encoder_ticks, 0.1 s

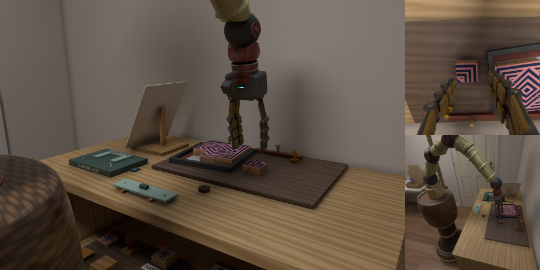R joints 0 28 25 85 2 30 -11, 698 11 96, 18 2 -98, -16 99 -1, 61. Torso joints 281. Base. Camera 14 -480 319, 70 68 -24, 69 -72 -1
2043,2372,2335,3020,2075,2394,1926,61,281,0,0,2048

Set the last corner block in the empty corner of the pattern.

2058,2383,2340,3016,2081,2384,1909,61,281,0,0,2048
